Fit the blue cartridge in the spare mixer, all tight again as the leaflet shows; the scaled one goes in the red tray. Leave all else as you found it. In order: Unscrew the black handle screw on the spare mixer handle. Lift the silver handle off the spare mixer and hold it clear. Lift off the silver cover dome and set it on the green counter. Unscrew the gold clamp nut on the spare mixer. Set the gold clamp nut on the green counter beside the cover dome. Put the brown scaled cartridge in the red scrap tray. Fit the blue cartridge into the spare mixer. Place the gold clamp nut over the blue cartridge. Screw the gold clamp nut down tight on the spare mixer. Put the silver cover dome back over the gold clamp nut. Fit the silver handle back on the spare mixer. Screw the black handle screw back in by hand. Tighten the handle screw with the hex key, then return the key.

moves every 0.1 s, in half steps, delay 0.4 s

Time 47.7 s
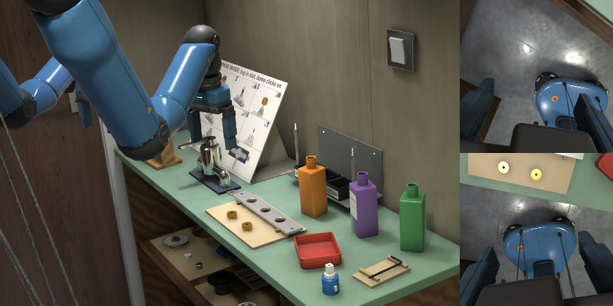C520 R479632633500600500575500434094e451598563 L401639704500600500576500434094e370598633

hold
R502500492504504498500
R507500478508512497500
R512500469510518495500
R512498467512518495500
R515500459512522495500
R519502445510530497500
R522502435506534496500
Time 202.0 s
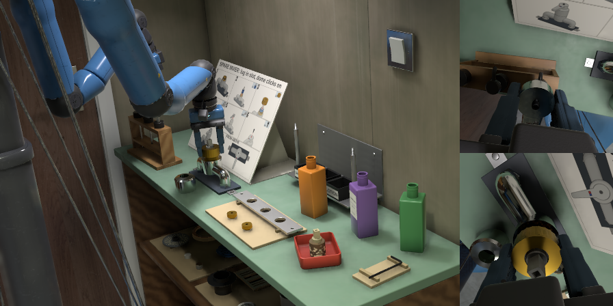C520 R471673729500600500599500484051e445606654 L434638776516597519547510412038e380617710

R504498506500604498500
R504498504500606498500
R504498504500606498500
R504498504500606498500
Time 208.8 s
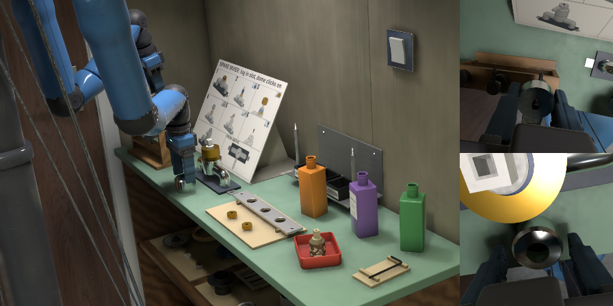C520 R451688719500600500546500411071e436612642 L434638776516597519547510412038e380617710

hold
R500498500500500500460
R500498500500500500460
R500500500500500500460
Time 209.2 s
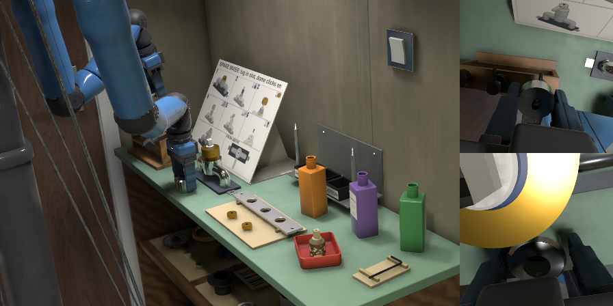C520 R451691719500600500546501411071e437612643 L434638776516597519547510412038e380617710

hold
R500498500500500500460
R500498500500500500490
R500500500500500500490
R498500500500500500490
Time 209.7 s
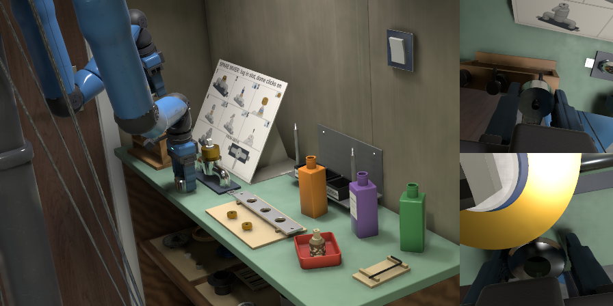C520 R451691719500600500546500411058e437612643 L434638776516597519547510412038e380617710

hold
hold
hold
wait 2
R502458500
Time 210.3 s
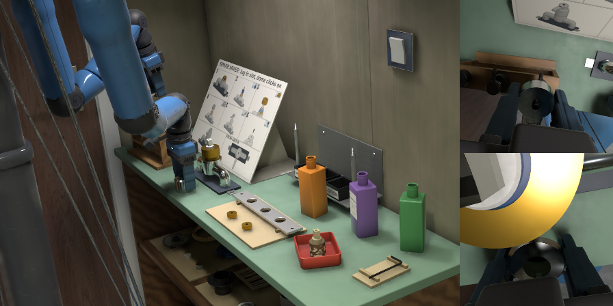C520 R451691719500600500546500411057e437612643 L434638776516597519547510412038e380617710

R502416500
R500402498
R500402498
R506404502
R515410509
R541434523
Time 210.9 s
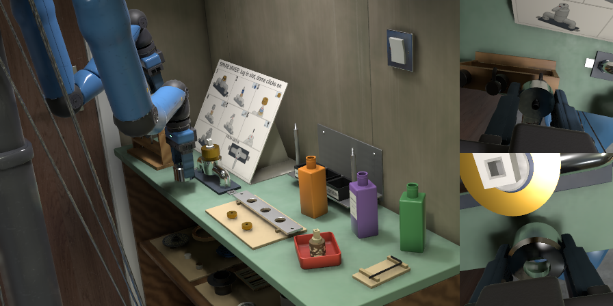C520 R451674719500600501546501411057e436613640 L434638776516597519547510412038e380617710

R568462536
R583484545
R579496543
R549498525
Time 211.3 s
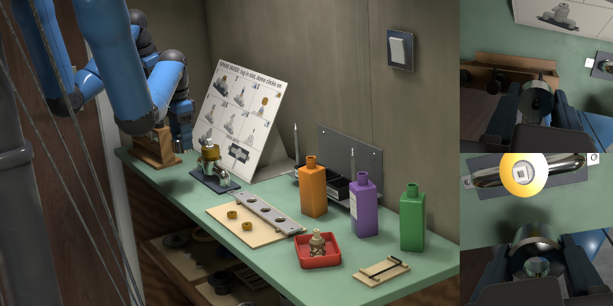C520 R457658722499600500546501411057e438612644 L434638776516597519547510412038e380617710

R516498507
R500498500
hold
R498502500
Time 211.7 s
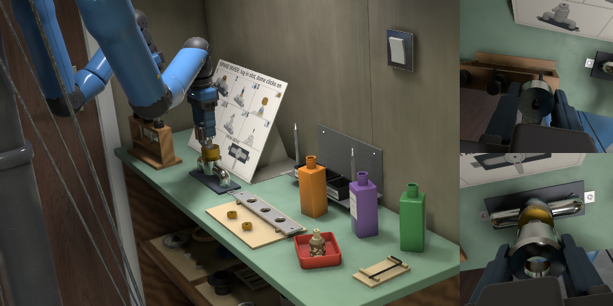C520 R471657729499600500546500411057e445606654 L435638776516597519547510412038e380617710

R500520500
R500538500
R498546500500502498500
R498544498
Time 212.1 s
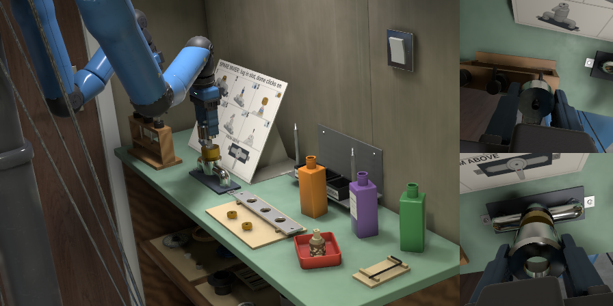C520 R471657729500600500546500411057e445606654 L434638776516597519547510412038e380617710

R498536498
R498528498
R498526500
R500524500
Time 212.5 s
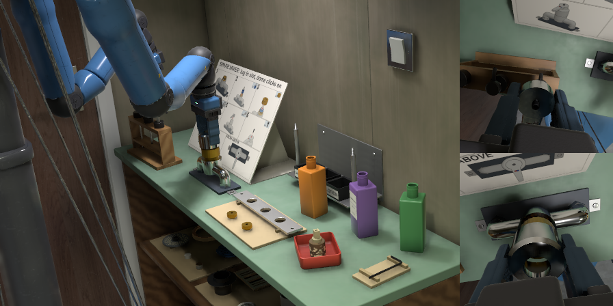C520 R471666729500600500546500411057e445606653 L434638776516597519547510412038e380617710

R500514500
hold
hold
R498504500
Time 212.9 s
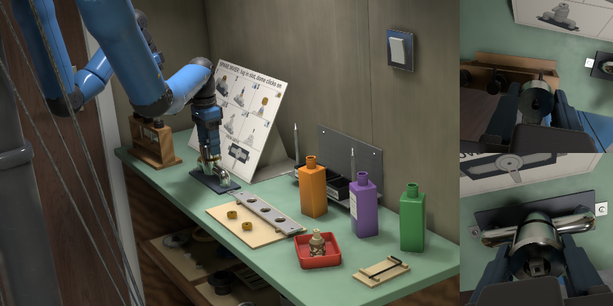C520 R471672729501600500546500411057e445606654 L434638776516597519547510412038e380617710

R498512500
R498518500
R498522500
R498524500
R498520500
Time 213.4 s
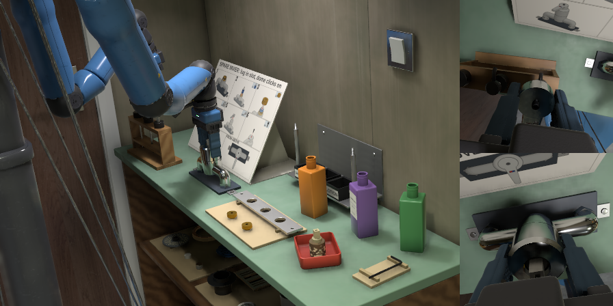C520 R471673729501600500546500411057e445606654 L434638776516597519547510412038e380617710

R498506500
R498494500
R498492500
hold
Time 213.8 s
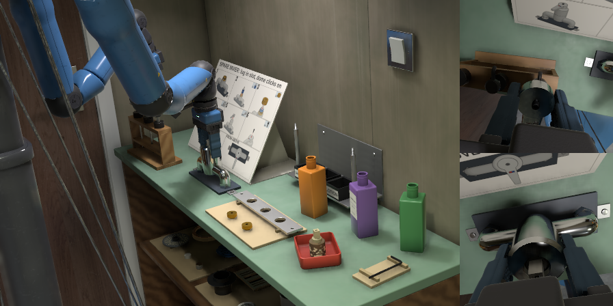C520 R471673729500600500546500411057e445606654 L434638775516597519547510412038e380617710

hold
hold
R498494500
R498496500500500500515
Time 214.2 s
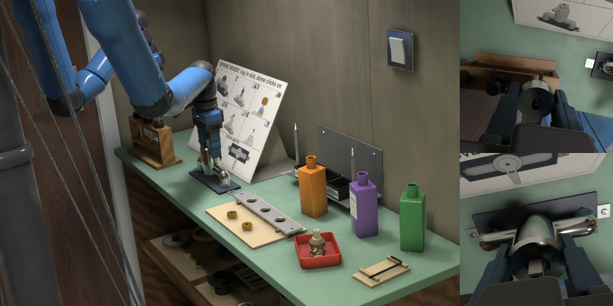C520 R471673729500600500546500411057e445607653 L435638776516597519547510412038e380618710

hold
hold
R498498500
hold
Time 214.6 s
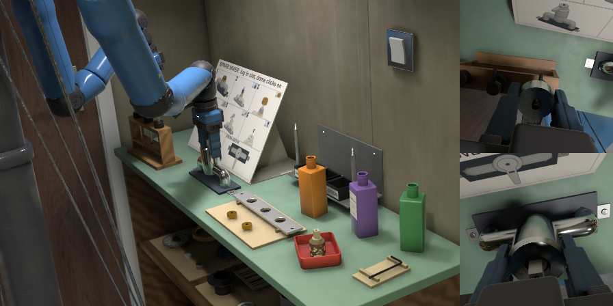C520 R471673729500600500546500411057e445606653 L434638776516597519547510412038e380617710

hold
R500500500
hold
hold
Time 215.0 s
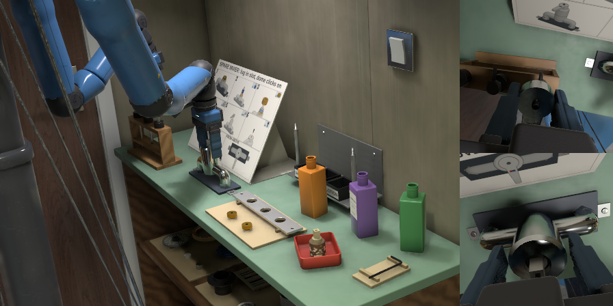C520 R471673729500600500546500411072e445606654 L434638776516597519547510412038e379617710

R500466500
R500432498500500500497
R503422486
R508432468500500500500
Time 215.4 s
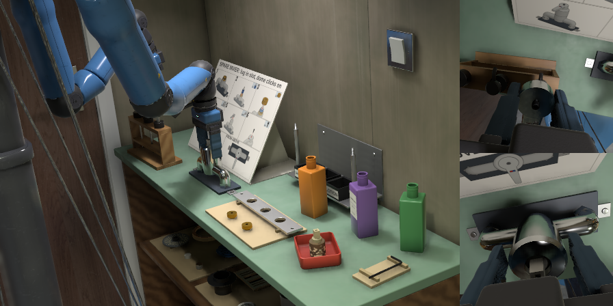C520 R471672729500600500546500411072e445606654 L434638776516597519547510412038e380617710

R520454443502500498494
R527476420502500496491 L504500492
R530486410502500496500 L526510466496500504500
R530488408502500496495 L550522435490500507500
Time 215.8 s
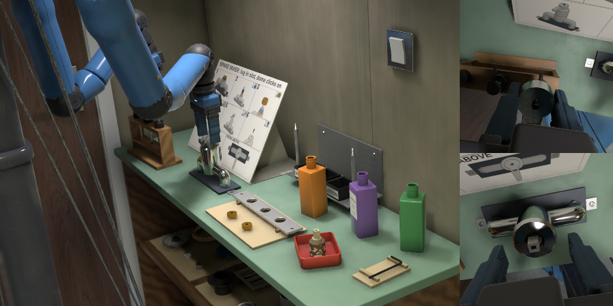C520 R472657725501600502546501411066e444608650 L434638776516597519547510412038e380617710

R530488408502500494500 L563528422490500507500
R532488408502500494495 L563528422490500505500
R532488408504500494500 L563526422490500505500
R530488408504500496495 L563526422488500505500
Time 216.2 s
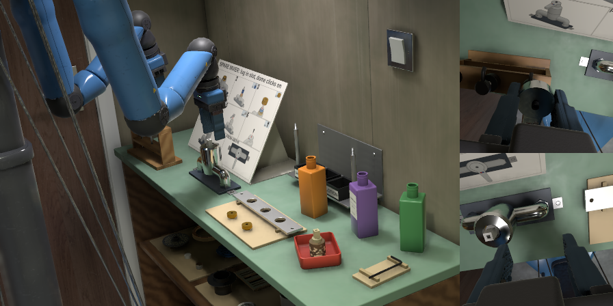C520 R478653706504600504546502411055e442614635 L441641766512598515547508412038e380617709

R528488410502500496500 L561528422488500505500
R530488410502500494495 L561528424488500505500
R530488410502500494500 L557528429488500507500
R527488416502500496500 L550528435489500509500
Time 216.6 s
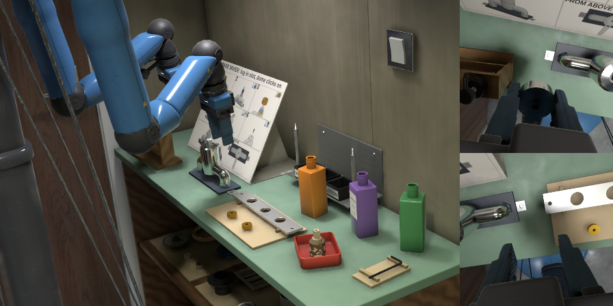C520 R483651688507599508546504411045e437617620 L453647751508599509546504411038e384617709

R517494447 L544530443494500508500
R505498482500500498500 L537528454
R500500500 L522518473
hold
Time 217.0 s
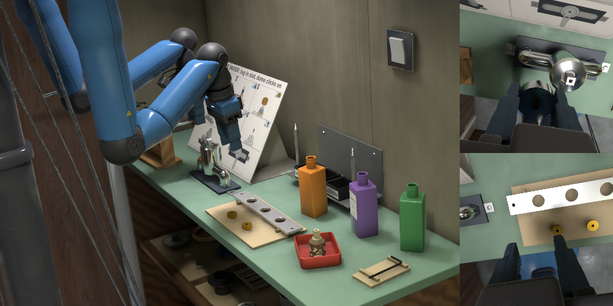C520 R489648669511599511546505411040e430618610 L465653735501600501546500411038e392616709

L500500500498500500500
hold
hold
L498508500
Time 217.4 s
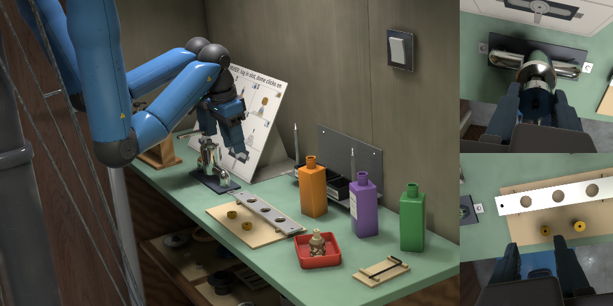C520 R490648666511599511546504411040e429618609 L471657729500600499546499411038e395615708

L498520502502500500500
L498522502
L500516500
L500514500
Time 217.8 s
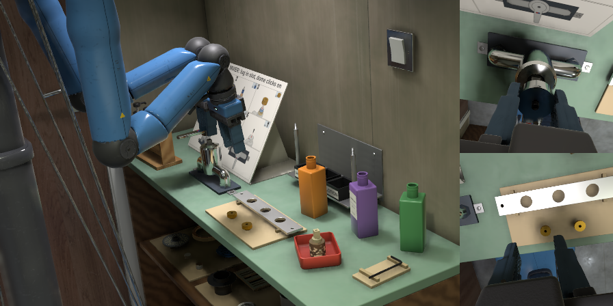C520 R490648666511599511546504411040e429618609 L470659729500600499546499411038e395615708

L500514500
L500514500
L500512500
L500506500
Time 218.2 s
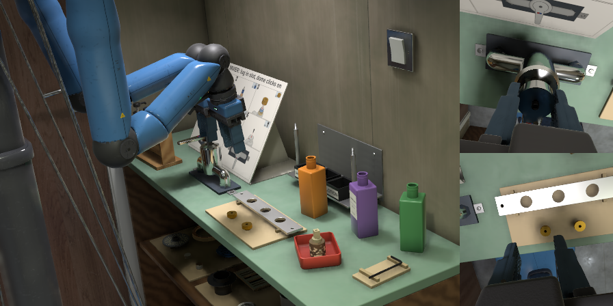C520 R490648667511599511546504411040e429618609 L470662729500600500546500411038e394615708

hold
hold
L500502500500500500516
hold
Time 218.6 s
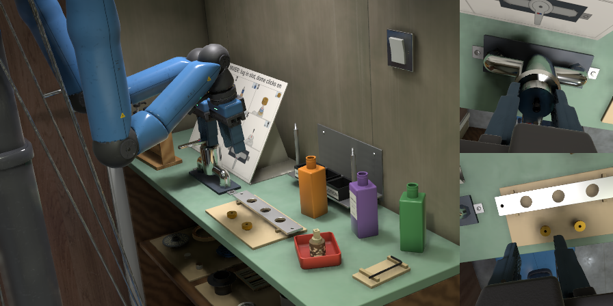C520 R490648666511599511546504411040e429618609 L470665729500600500546500411038e394615708

hold
hold
hold
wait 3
L498464500
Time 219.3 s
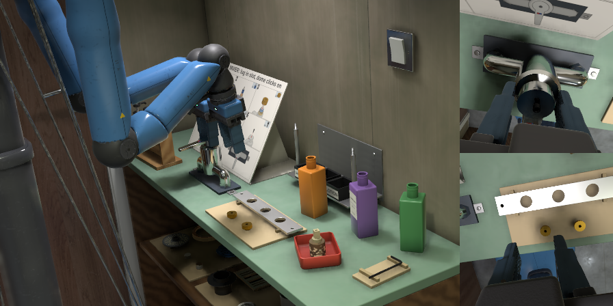C520 R490648666511599511546504411040e429618609 L470665729500600500546500411054e394615708

R498500504500498500500 L498430502500500500504
R493500524498486500500 L489424517504500494500
R485500547496470502500 L476434535507502488511
R480498557496464502500 L456454555509502489500
R478498559496464500500 L443472571510500493518
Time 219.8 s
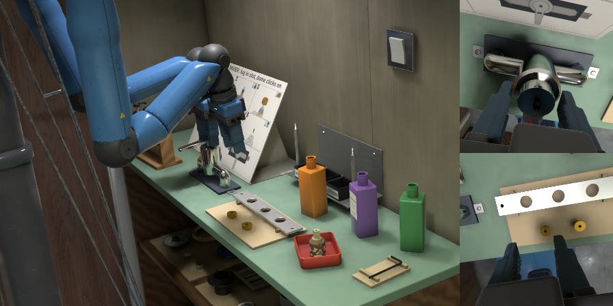C520 R490648667511599511546504412040e429618609 L470660729500600500546500411054e395615708

R480500559498464500500 L437480578510498495500
R480500557498464502500 L437480576510500495508
R480500557496464502500 L437478574510500497500
R480500557496464502500 L439478574510500499507
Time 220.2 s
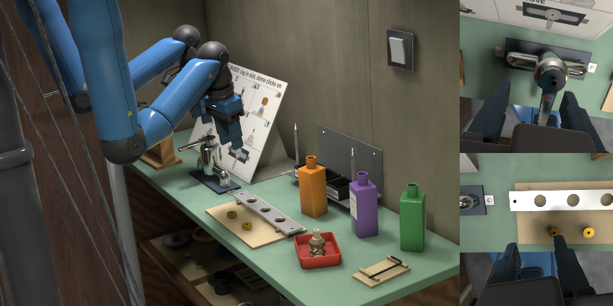C520 R486648678508599510567502426040e434618615 L462647741508599506546502411072e388617708

R481500555498464502500 L439480576508500499500
R483498555498464502500 L437480578508500497507
R482498557496464500500 L437478576508500495500
R480500557496464500500 L441480570508500495500
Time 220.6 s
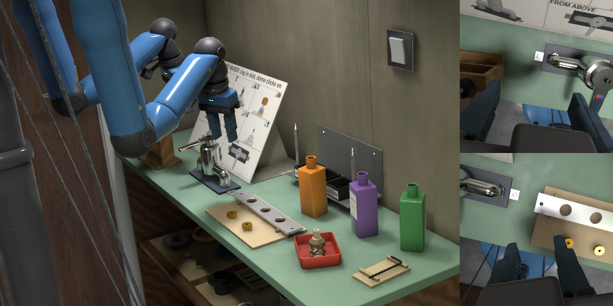C520 R483648689505599509583501444040e438617623 L450643755512599512546505411086e382617708

R480500557498464502500 L463488544
R481500555498464502500 L489494515504498500500
R483500553496464500500
R483502551496464500500
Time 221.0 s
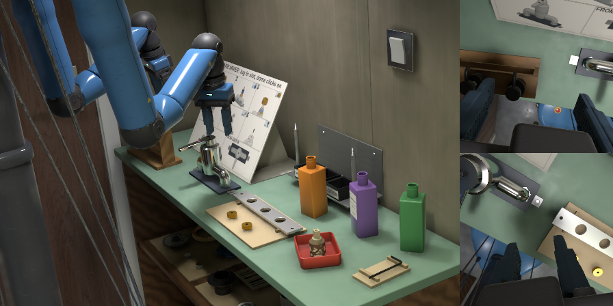C520 R478648704502600507596500472040e442615632 L436638774516597518546509412094e380617710

R485506549498464500500 L500500500
R485508545498464500500
R485510541498464500500
R488514537498464500500
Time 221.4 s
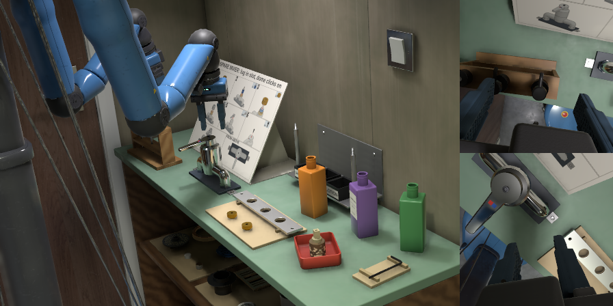C520 R475648714500600504600500496040e444611643 L434637776516597519547510412094e380617710

R490518533498464498500
R490516529498466498500
R495510518498480498500
R498504506500494500500
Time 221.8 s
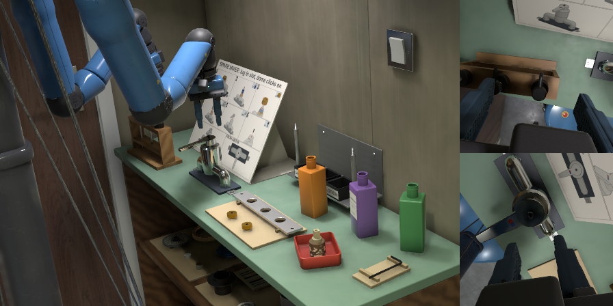C520 R472651724499600502597500524040e445608650 L434637776516597520547510412094e380617710

hold
R500498498
R500500498500500500488
R502506500
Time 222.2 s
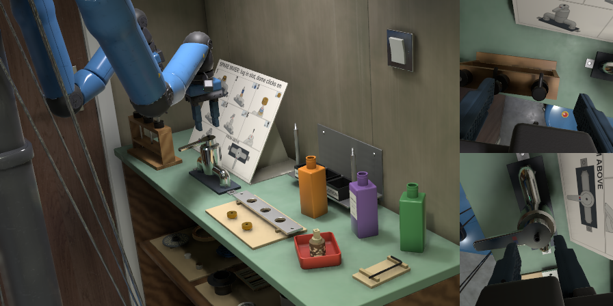C520 R471654729500600500591500542040e445606654 L434637776516597520547510412094e380617710

R502512500500500500477
R502514498
R500514498500500500489
R500514500
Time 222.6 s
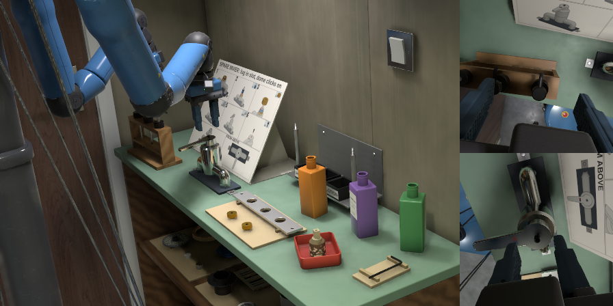C520 R471654729500600500590500543040e445606654 L434637776516597520547510412094e380617710

R500516500
R500516500
R500514500
R500508498
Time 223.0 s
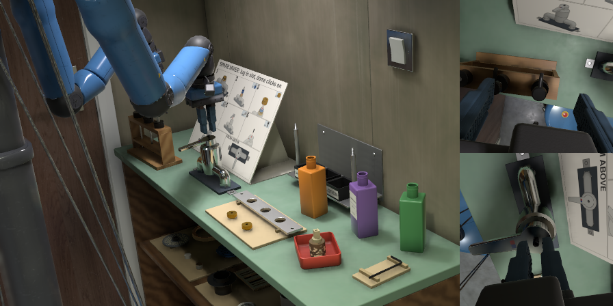C520 R471657729500600500590500543015e445606654 L434637776516597520547510412094e380617710

R500502498
hold
R500500500500500500485
hold
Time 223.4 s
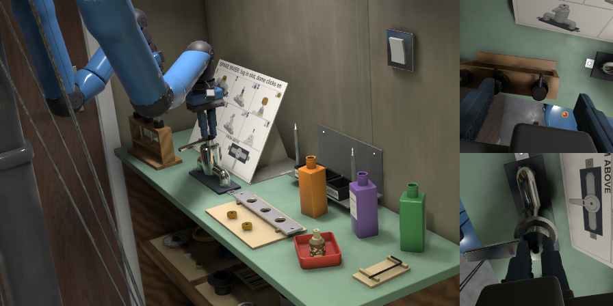C520 R471660729500600500590500543015e445606653 L434637776516597520547510412094e380617710

hold
R500498500
L500500500
hold
hold
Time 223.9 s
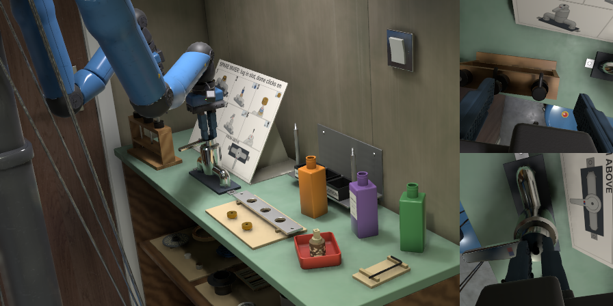C520 R471661729500600500590500543007e445606653 L434637776516597520547510412094e380617710

hold
R500494500
R500492500
R500490500
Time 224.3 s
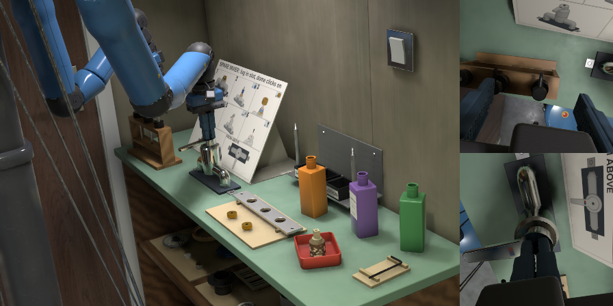C520 R471661729500600500590500543007e445606653 L434637776516597520547510412094e380617710

R500490500500496498500
R500492500500476498500
R500500500500452500500
R500502500500442500500
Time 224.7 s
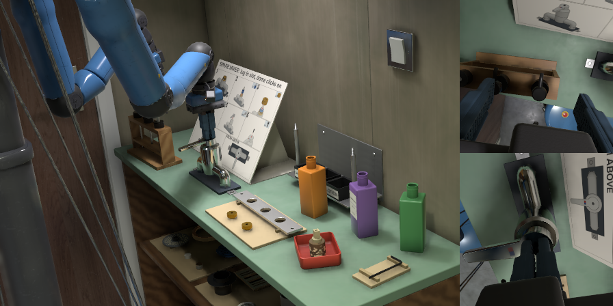C520 R471660729500600500590500543007e445606653 L434637776516597519547510412094e380618710

R500502500500444500500
R500504500500466500500
R500506500500488500500
R500506498
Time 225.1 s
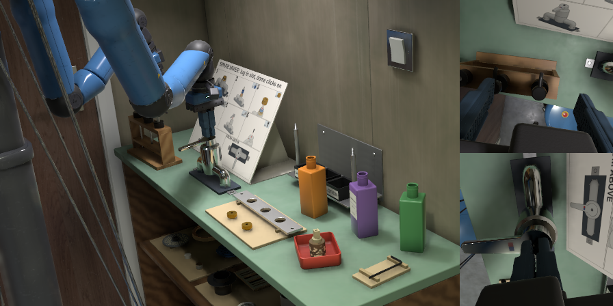C520 R471659729500600500577500563007e445606653 L434637776516597520547510412094e380617710

R500504500500508500500
R500502500500546500500
R502500500500588500500
R502500500500606500500
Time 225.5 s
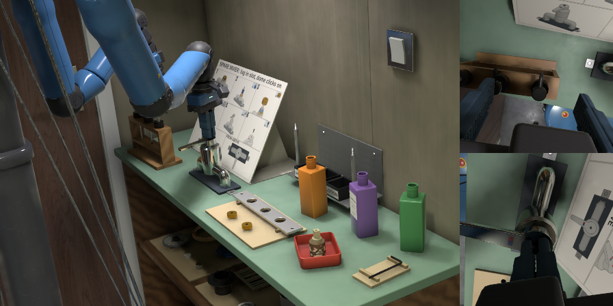C520 R471661729500600500562500578007e445606653 L434637776516597520547510412094e380617710

R502500500500608500500
R502500500500610500500
R502500500500610500500
R502500500500610500500
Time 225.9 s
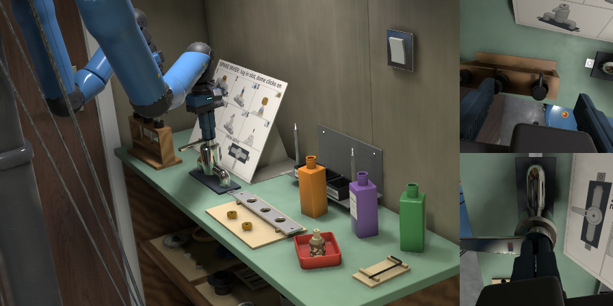C520 R471661729500600500594500534007e445606653 L434637776516597520547510412094e380617710

R502500500500608500500
R502500500500608500500
R502500500500610498500
R502500500500610498500
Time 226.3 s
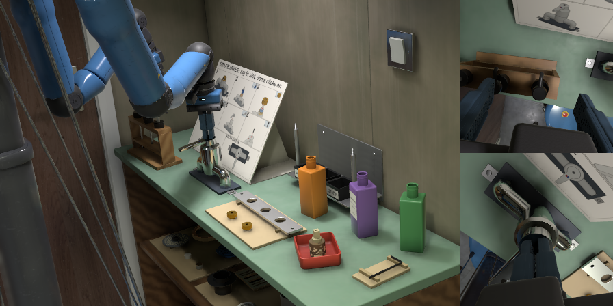C520 R471661729500600500589500454007e445606653 L434637776516597520547510412094e380617710

R502500500500610500500
R502500500500608500500
R502500500500608498500
R502500500500610498500
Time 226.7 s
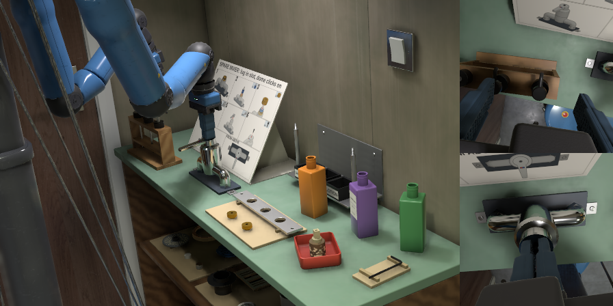C520 R471661729500600500536500407007e445606654 L434637776516597520547510412094e380617710

R502500500500610500500
R502500500500610500500
R502500500500610498500
R502500500500608498500
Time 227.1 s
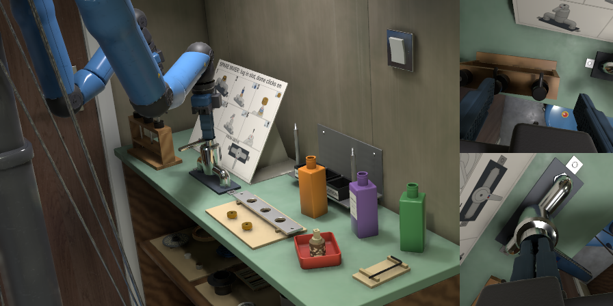C520 R471661729500600500456500410007e445606654 L434637776516597520547510412094e380617710

R502500500500600498500
R502500500500564500500
hold
hold
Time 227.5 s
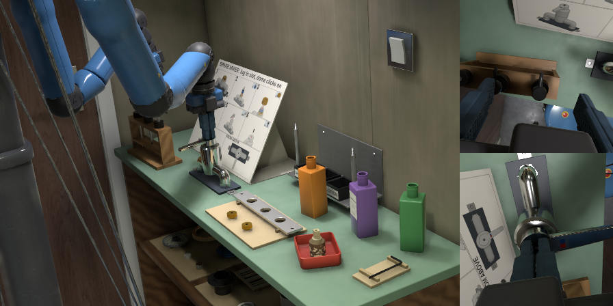C520 R471661729500600500402500482007e445606654 L434637776516597520547510412094e380617710

hold
R502500500500500498510
R502500500500500498508
hold
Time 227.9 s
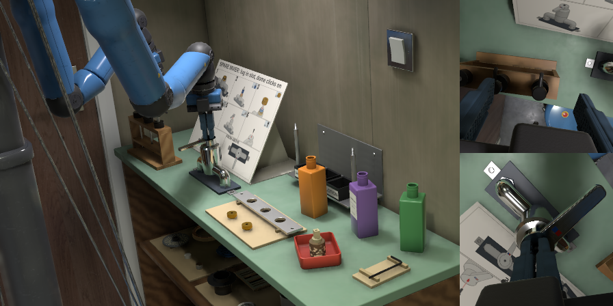C520 R471661729500600500401500511007e445606654 L434637776516597520547510412094e380617710

hold
hold
hold
R498498498500474500500
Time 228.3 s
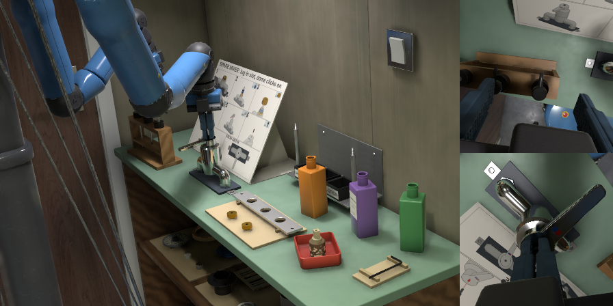C520 R471661729500600500401500511007e445606654 L434637776516597520547510412094e380617710

R498498498500430500500
R500500500500400500500
R500500500500392502500
R500500500500390502500
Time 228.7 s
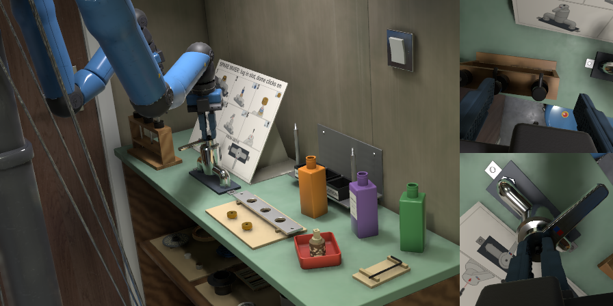C520 R471661729501600500400501508015e445606653 L434637776516597520547510412094e380617710

R500500500500390500500
R500500500500390500500
R498500500500390500500
R500500500500392500500
